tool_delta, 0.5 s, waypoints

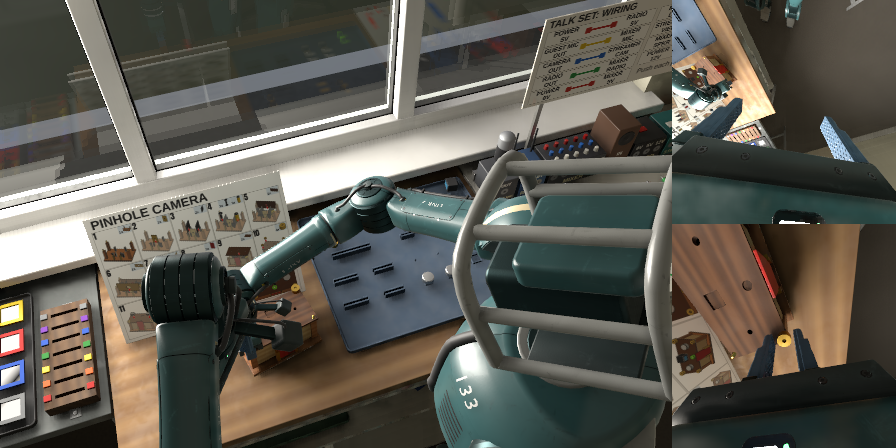R -198 1124 601, 0 100 0, 37 0 -93, 27. L -140 659 299, 0 100 0, -28 0 -96, 110. Base. Camera 1226, -1 77 63, 100 2 0

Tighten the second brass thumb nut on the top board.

R500500500500500498473 L500500500 B500500500
